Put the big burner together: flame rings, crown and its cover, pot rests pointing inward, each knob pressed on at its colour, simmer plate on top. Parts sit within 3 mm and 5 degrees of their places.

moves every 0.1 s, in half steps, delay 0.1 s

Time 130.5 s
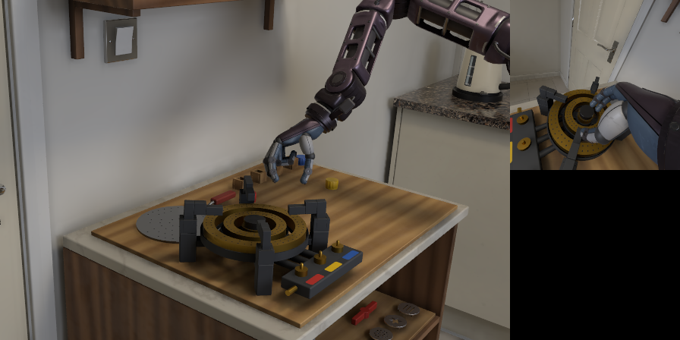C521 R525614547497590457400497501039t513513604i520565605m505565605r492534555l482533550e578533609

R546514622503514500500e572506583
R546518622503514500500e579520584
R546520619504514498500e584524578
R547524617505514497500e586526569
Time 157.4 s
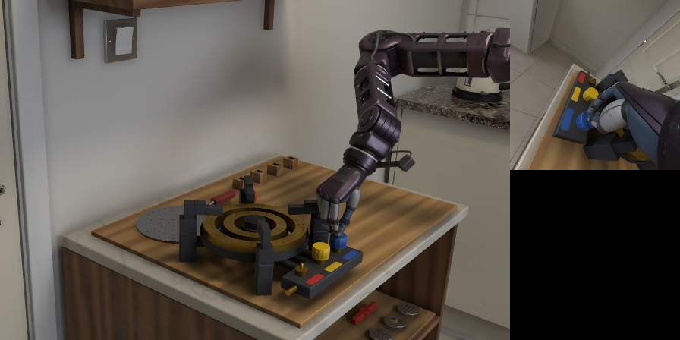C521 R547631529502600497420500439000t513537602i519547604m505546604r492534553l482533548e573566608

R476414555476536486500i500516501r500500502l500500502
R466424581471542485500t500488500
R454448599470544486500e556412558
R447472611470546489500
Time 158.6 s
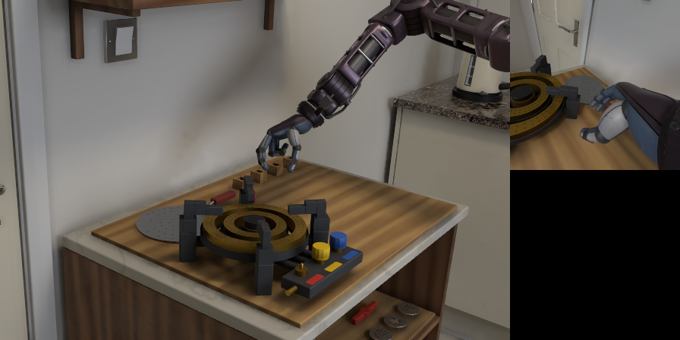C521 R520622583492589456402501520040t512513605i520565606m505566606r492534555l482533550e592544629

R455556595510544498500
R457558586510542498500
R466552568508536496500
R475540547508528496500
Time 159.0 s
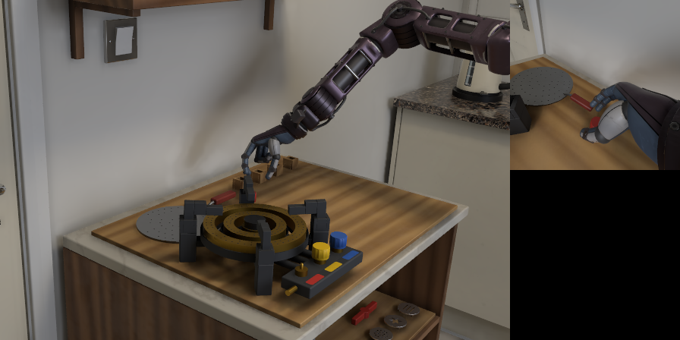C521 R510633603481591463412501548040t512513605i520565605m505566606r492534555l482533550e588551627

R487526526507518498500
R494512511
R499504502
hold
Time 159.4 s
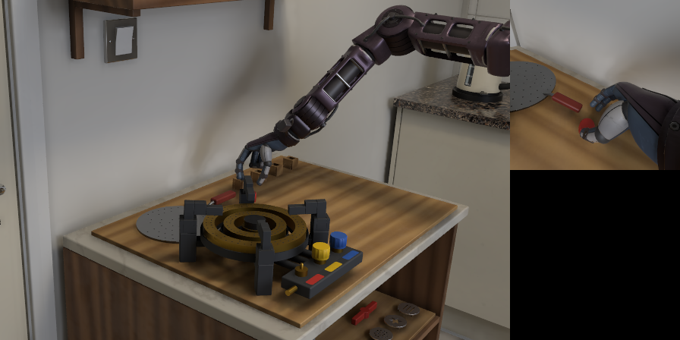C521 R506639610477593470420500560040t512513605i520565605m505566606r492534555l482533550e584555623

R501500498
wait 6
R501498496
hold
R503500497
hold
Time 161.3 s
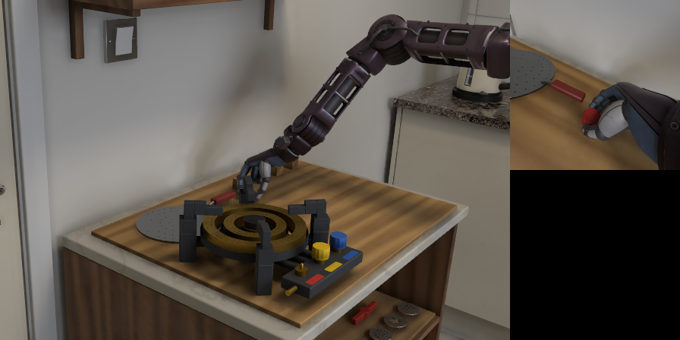C521 R507649610477593470421500561027t513520605i520559606m505559606r492534555l482533550e580559619

Rt500507498i500497499m500496498
R501500498t501516496i499494498m500493497r500500498l500500498
Rt502523493i499491497m500490496
Rr500500497l501500498
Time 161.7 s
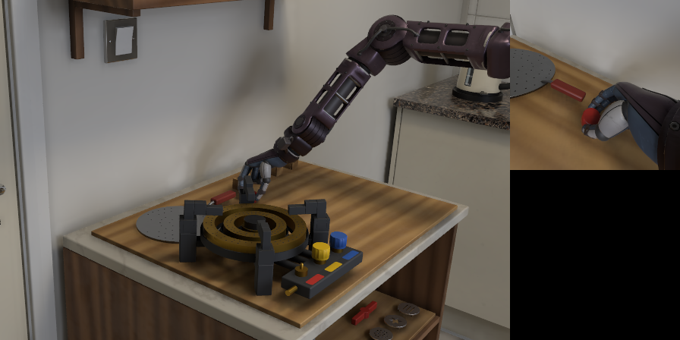C521 R507649610477593470421500561024t513520604i520557605m505557605r492534555l482533550e580559619

Ri499489497m500490496l501500498
Ri498489497r500500498
R501494498r500500498l500500498
R503476497
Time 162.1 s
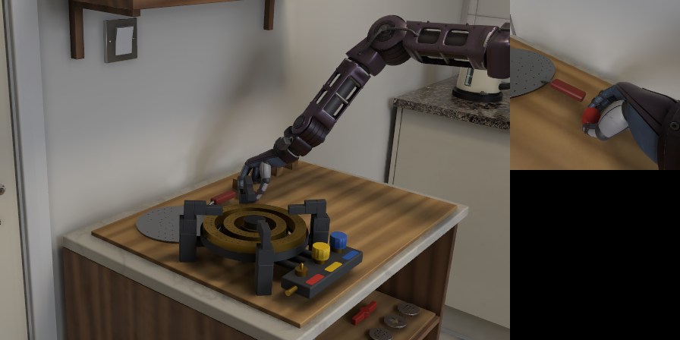C521 R507649610477593470421500561023t513521604i520557605m505557605r492533552l483533547e580559619

R503456493r500500498l500500498
R506434477500498500500
R510422452500496500500r500500498l500501498
R516420426500492500500e524480524
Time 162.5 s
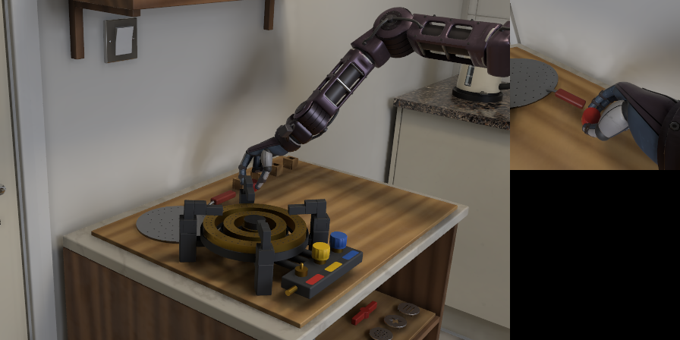C521 R507642608477593470420500561023t513521604i520557605m505557605r492533550l482533545e583556623

R521426404500492500500
R523434388500492500500r500501499l500501499
R524446384500492500500
R524456378500490500500
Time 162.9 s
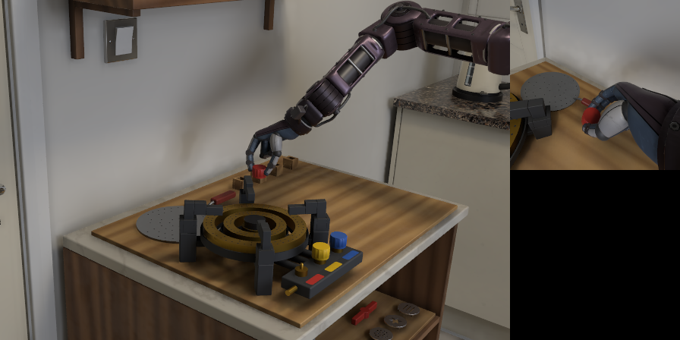C521 R512625588479593469417500556023t513521604i520557605m505557605r492534548l482535543e587552626

R523464375500490500500
R525472374498492499500r499501499
R526478372498492499500
R526484372500492500500
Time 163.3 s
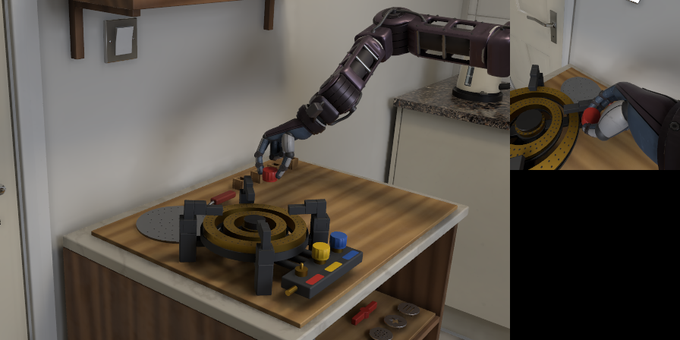C521 R516619563481593468414500551023t513521604i520557605m505557605r492535547l482535543e581555620

R527490370500490500500
R527498370500490500500
R529508372500492500500
R527518373499492502500
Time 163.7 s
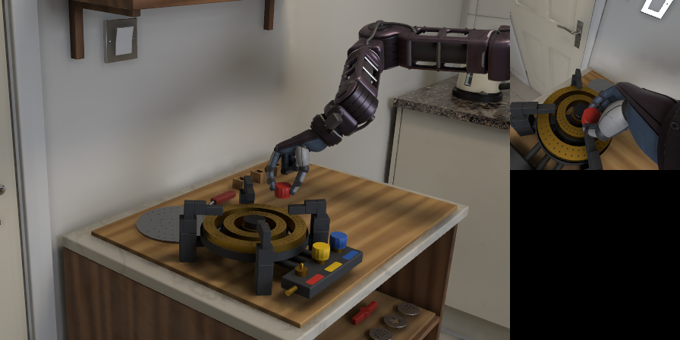C521 R522617537484593467411500545023t513521604i520557605m505557605r491535547l482535543e572561606

R526528378499492502500
R524542386500492500500e475530403
R522550402500492500500e481516408
R515544430e488504429
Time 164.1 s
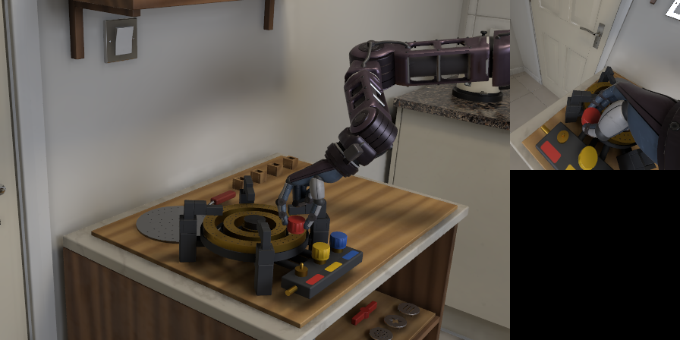C521 R527624513485593466409500541023t513521604i520557605m505557605r491535547l482535543e565568587

R512536456500496500500e495506452
R506522479e499506479
R503510493e501506493
hold
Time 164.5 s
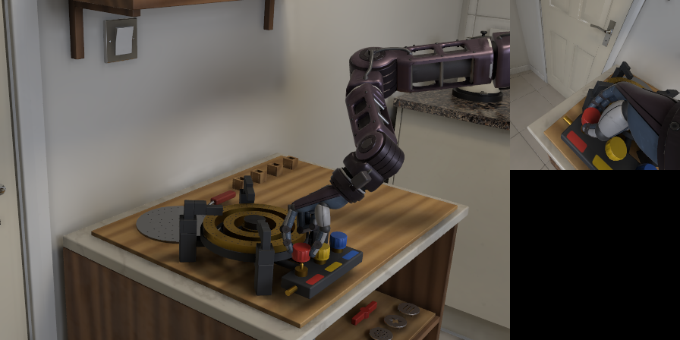C521 R528631505486593466408500538023t513521604i520557605m505557605r491535547l482535543e564569576

hold
R503498500
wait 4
R503498503
hold
hold
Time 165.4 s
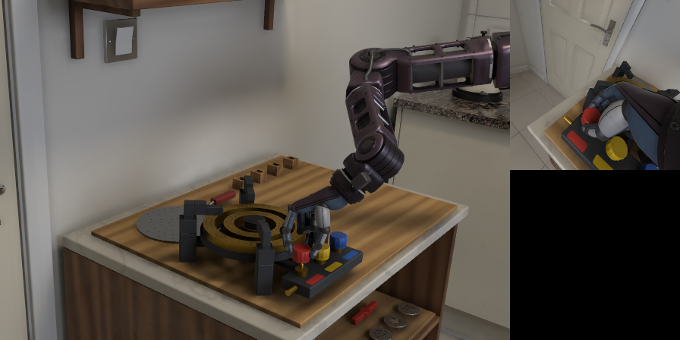C521 R528631505486593466408500538023t513521604i520557605m505557605r491535547l482535543e564570575

R503498500
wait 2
R503500500499500502500
R504506501497500503500
R506510502499500504500
R507510501499500504500
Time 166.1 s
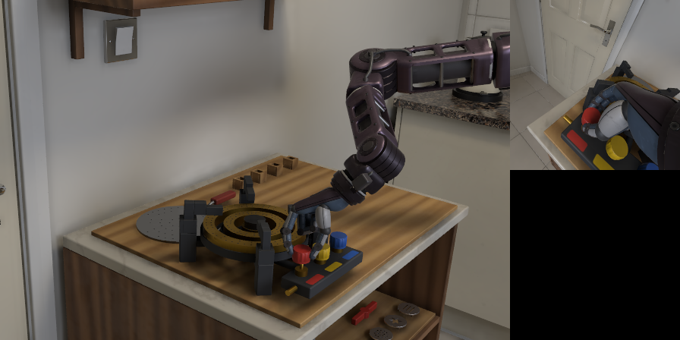C521 R529632505485592465408500538023t513521604i520557605m505557605r491535547l482535543e564570576

R507510501499500504500
R504512501
R504512501
R503510500t501515496i499492498m500493498r500501500
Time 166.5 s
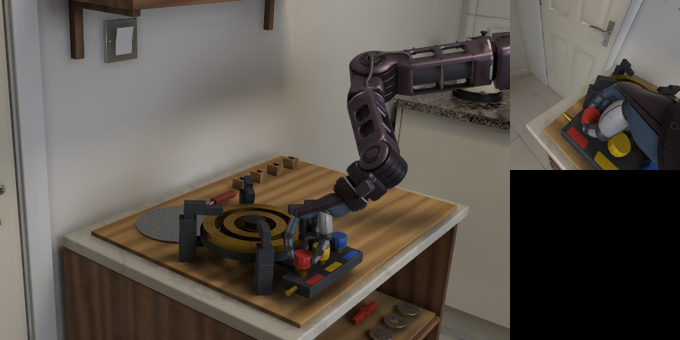C521 R529634506483592464408498538023t513521604i520557605m505557605r491535547l482535543e564571576

Rt500504499i500498499m500498499r500501500
Rt500499500i500501500m500501500r500499500
Rt500497500i500503500m500503500r500499500
Rt500495500i500505500m500505500
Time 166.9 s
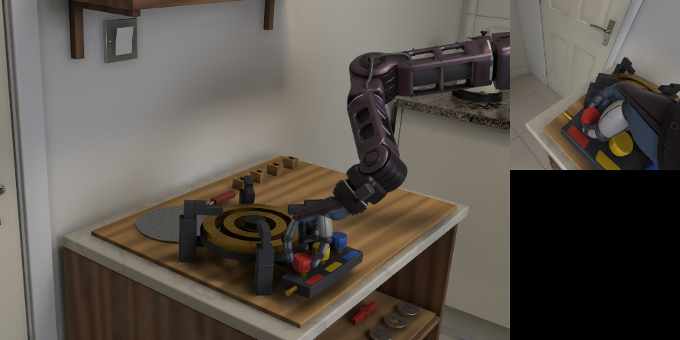C521 R529635506483592464408498538026t513520604i520559605m505558605r491535547l482535543e564572575

Rt500495500i499505500m500505500r500499502l500499503
Rt500497500r500499505
Ri500501500m500501500l500500504
Rl500500503
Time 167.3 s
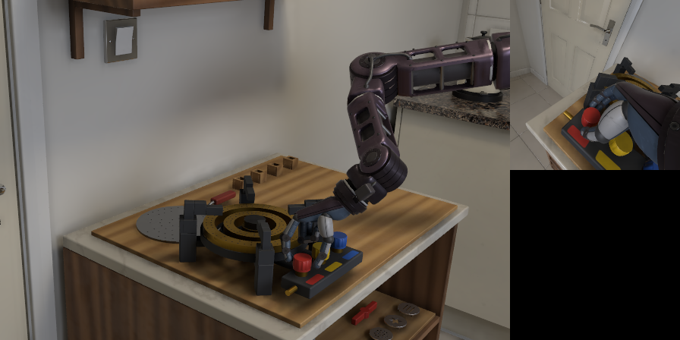C521 R529635506483592464408498538036t513515604i520563605m505563605r492534550l482534545e564572575

Rr500500502
Rr500500502
Rl500500501
Rr500500502
hold
R503492500l501499502
R503480500
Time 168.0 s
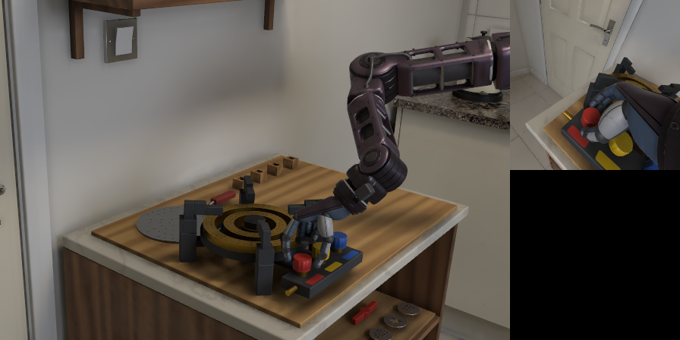C521 R529635506483592464408498538036t513515604i520564605m505563605r492533555l481534549e564572575

R502474501l501499501
R503476500t500501500i500498500m500498500e496478505
R501482498508500496500t500512500i500488500m500488500e495474491
R499490494519500489500i500488500m500488500e494474472
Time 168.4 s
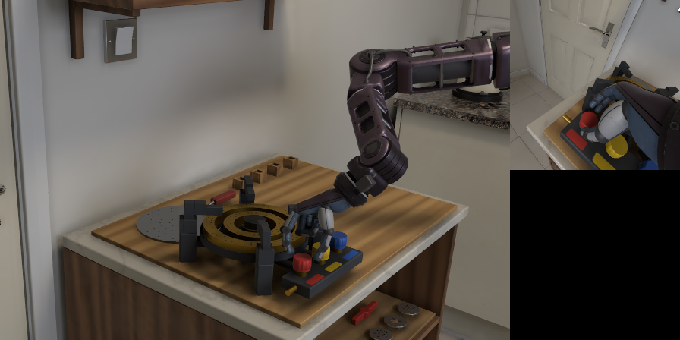C521 R529631506483592464408498538035t513515604i520563605m505563605r492533555l482533550e564570576

R499496494530500485500t500511500i500489500m500489500e495476455
R498498493533500485500t500503500e497476446
R498498493533500485500t500503500e499478443
R499500494533500485500t500502499i499497499m500498499e502474440
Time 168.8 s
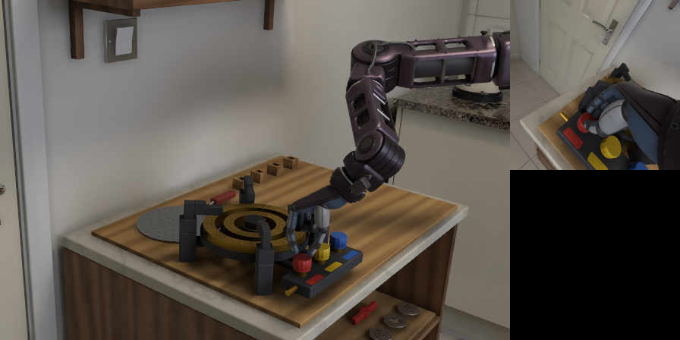C521 R529631505491598481408499538010t513527604i520550606m505550606r492533555l482533550e563565568

R501498496524500489500t501509497i499495498m500495498r500501499l500500499
R501496498512500494500t500504499i499498499m500498499r500501500e501482473
R503502500t501509497i499496499m500496498r500500498l500500498
R502508501t501513495i499494498m499494497r500500498l500500498
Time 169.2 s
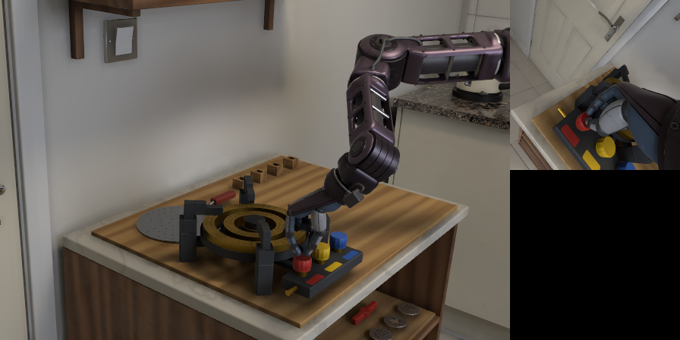C521 R529631505499600497408500538000t513533603i519546604m505546604r492534555l482533549e563560559

R504514501t501514494i499493497m499493496l501500498e500500490
R503514500t499493503i501504501m500505502r500500502l500500502e500500490
R506516499i501505502r500500502l500500501e500502490
R504522501i501506502l500500502e501504493
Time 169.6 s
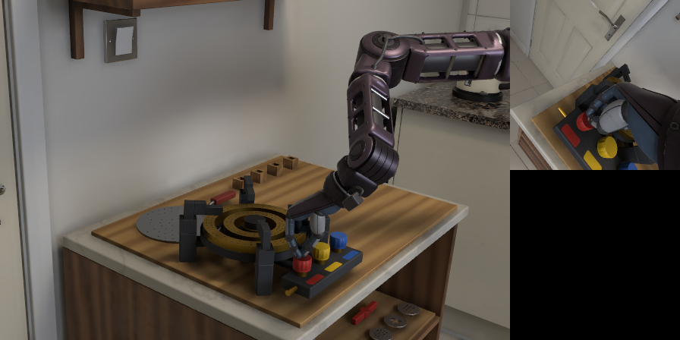C521 R528632505499600497408500538000t513537602i519544603m505543603r492534553l482533548e563559558

R503526500501500498500t500492502i501506502m501505502r500500501e502502491
Rt500492503i501507503m501505503
Rt500490503m501505503
Rt499489504i501508503m501506504
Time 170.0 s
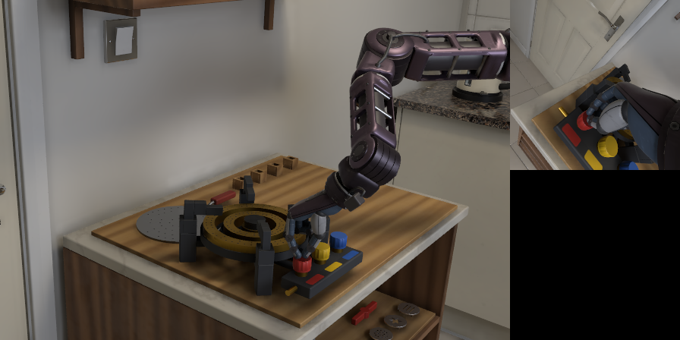C521 R529632505498600496408499538000t513536602i519546604m505546603r492534555l482533550e563558557

Rt499488503
Rt499487503i502509502m500507503
Rt499486503i502510502m500507503
R500518500t500481502i502515502m500512503
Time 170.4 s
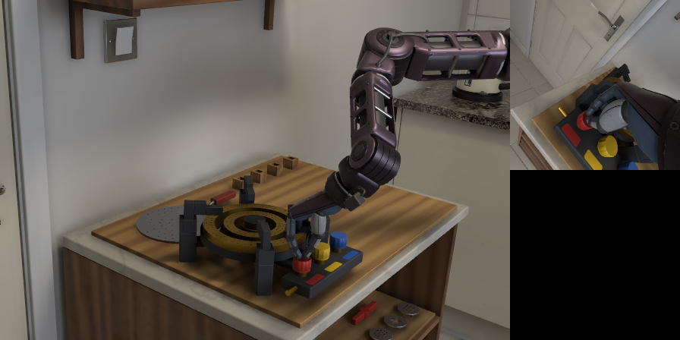C521 R529632505498600496408499538000t513535603i519545605m505546604r492534555l482533550e563558557

R500498503t500480502i502515502m500512503e499488502
R498468509497502500500t500475502i501519502m500517503e499466517
R489432527488506506500t500483500i500519499m500521501
R486406550477510510500t500497499i499504499m500508499
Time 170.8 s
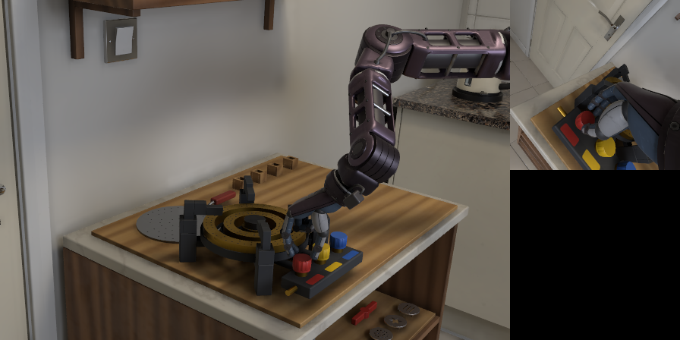C521 R529631505499600497408500538024t513520605i521558606m505555606r492534555l482533550e563556558

R477404579473512512500t500505499i499497499m500499498
R468418597473514514500i499493500m500494499
R459440608476514514500i500496500
R456456616477514512500
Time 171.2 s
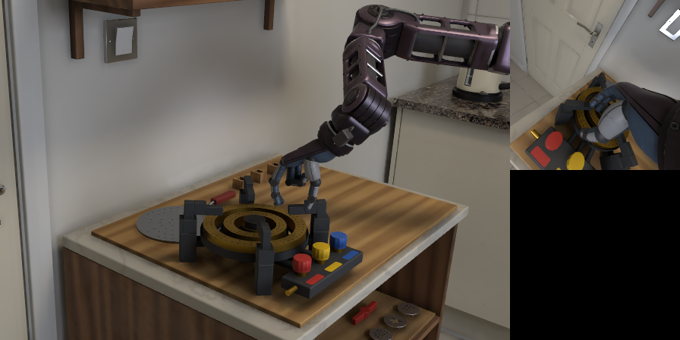C521 R524614516492598482410500544039t513514605i520565605m505565605r492534555l482533550e563550580

R455472620480512512500
R455486623483512512500
R454500622487512510500
R452510621489514507500e546536573
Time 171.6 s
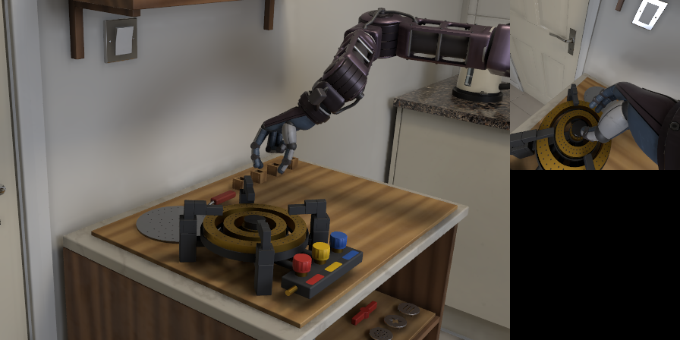C521 R513606543480592467415500553034t513516604i520562605m505563605r492534556l482533550e571555605

R452524621492514507500e543536558
R453534616495514506500e535532543
R454544612497514503500e525516530
R458556607500514500500e512502514
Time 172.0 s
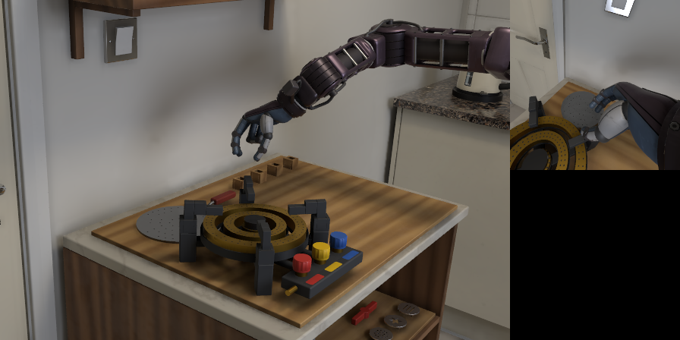C521 R502610567473589464421500561034t513516604i520562605m505563605r492534556l482533550e580562618

R460568601503512500500e498494499
R462578592503512500500e483490483
R466586578504514498500e469490462
R475586560505512497500
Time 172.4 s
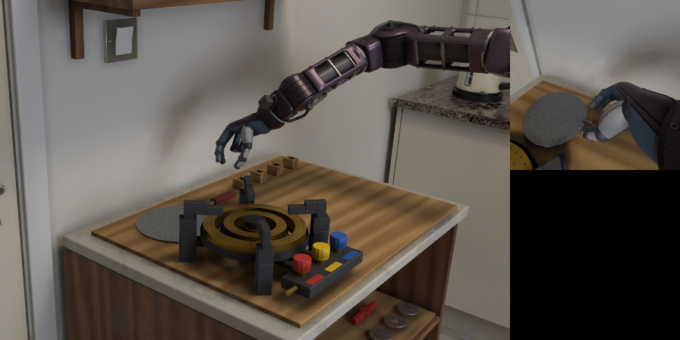C521 R494623588470589467426500567034t513516604i520562605m505563605r492534556l482533550e580561619

R484568536505508497500
R492546519504506498500
R498526509
R500512503500502500500
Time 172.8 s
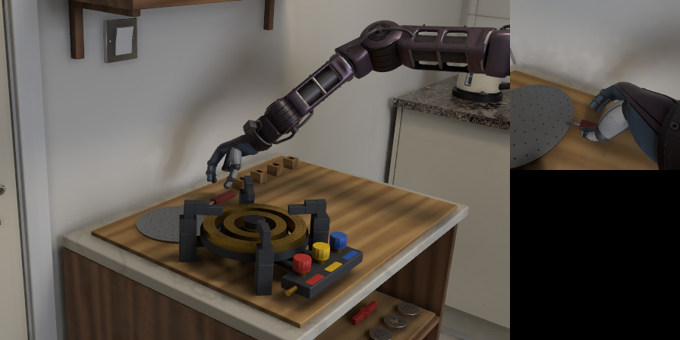C521 R489638598470591471431500572034t513516604i520562605m505563605r492534556l482533550e574562610

R503502500
hold
hold
hold
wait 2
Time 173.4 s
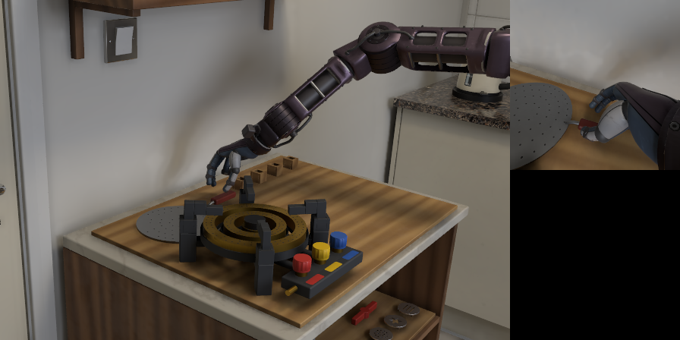C521 R489640598470591471431500573034t513516604i520562605m505563605r492534556l482533550e573562609

R503500497
hold
hold
R504498498
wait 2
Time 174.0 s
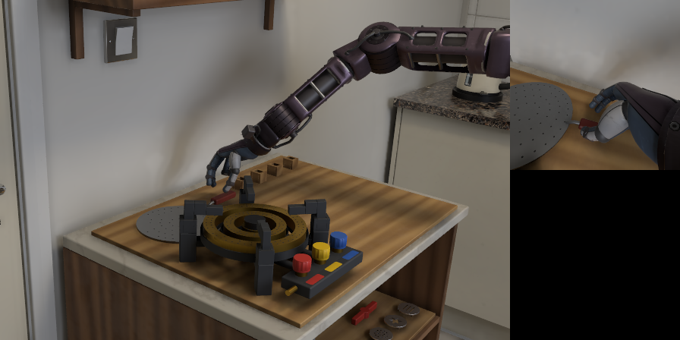C521 R489640598470591471431500573034t513516604i520562605m505563605r492534556l482533550e573562608

R504512498
R504532498500502500500t500501500i500497500m500497500
R504544498t500504500i500495500m500495500
R504544498i500494500m500495500e488526470
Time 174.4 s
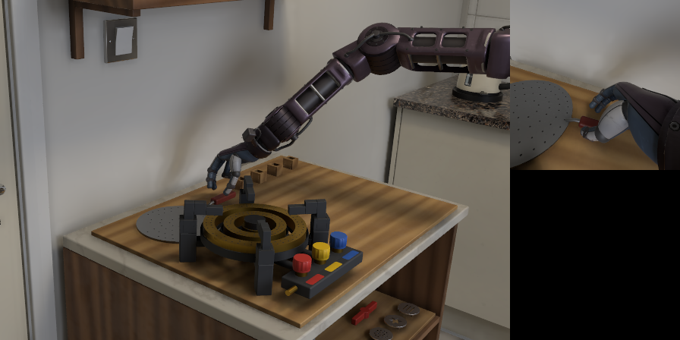C521 R489643598470591471431500573034t513516604i520562605m505562605r492534556l482533550e572563607

R504530498t500504500i500494500m500495500
Rt500504500i500494500m500495500
Rt500504500i500494500m500494500
Rt500504500i500494500m500494500
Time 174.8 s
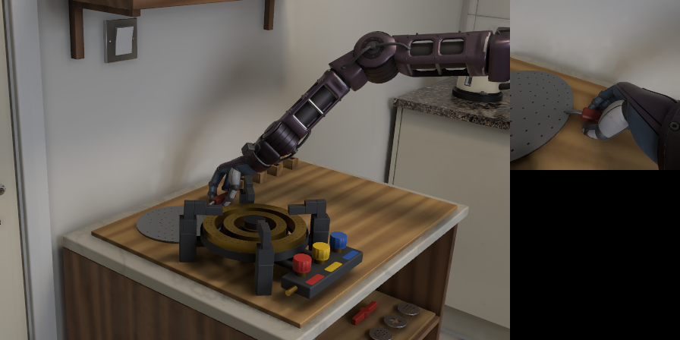C521 R490649598470591471432500573022t513520604i520554606m505556606r492534556l482533550e570566603

Rt500504500i500499500m500500499
Rt501512497i499494498m500494497r500500499
Rt503529488i497485494m499486493r500500498l500500498
Rt506541476i496477489m499478488r500500497
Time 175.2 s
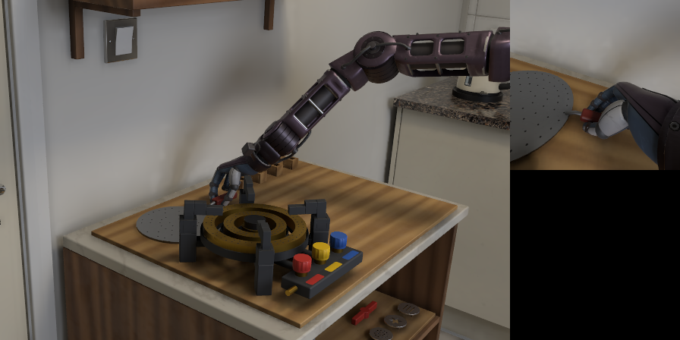C521 R490649598470591471432500573016t513524605i520551606m505553605r492534555l482533550e570566603

R503498500t506542473i495476487m499477487l501500498
Rt507542474i495474487m499477487r500500498l501501498
R504492501t507541474r500500498
R504472498497500503500r500500498l500500498
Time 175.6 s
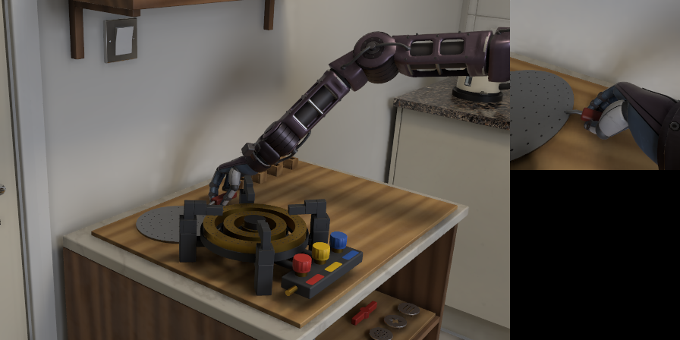C521 R490649598470591471432501573012t512526604i521551606m505551605r492534553l483533547e570566603

R504450498493500505500r500500498l500500498
R503430500491500508500
R504416501491500508500t507543472r500501498l500500498
R504402501492500507500
